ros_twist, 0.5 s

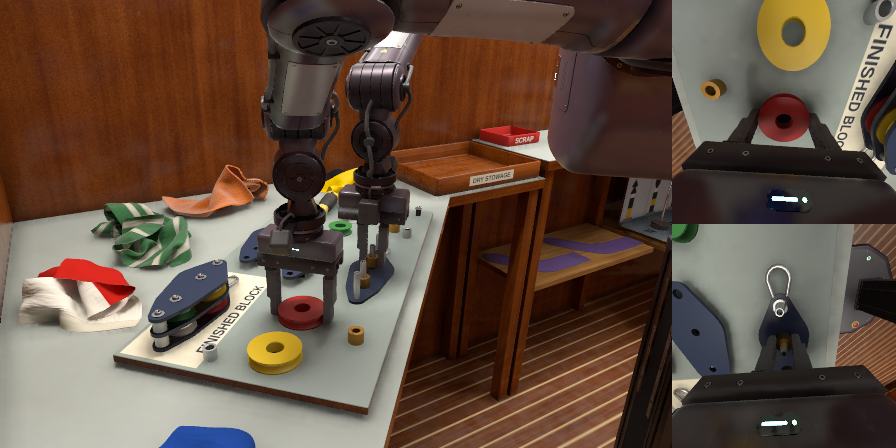R 388 -33 42, 0 0 -100, -100 -1 0, 21. L 452 143 30, 0 0 -100, 100 1 0, 69. Base. Camera 223 736 416, 27 -89 -37, -96 -29 0

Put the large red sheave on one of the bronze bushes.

right_twist: {linear: {x: -0.001, y: -0.001, z: -0.010}, angular: {x: 0.00, y: 0.00, z: -0.02}}
right_gripper: {position: 0.036}
left_twist: {linear: {x: 0.000, y: 0.000, z: 0.000}, angular: {x: 0.00, y: 0.00, z: 0.00}}
left_gripper: {position: 0.058}
cmd_vel: {linear: {x: 0.000, y: 0.000}, angular: {z: 0.000}}
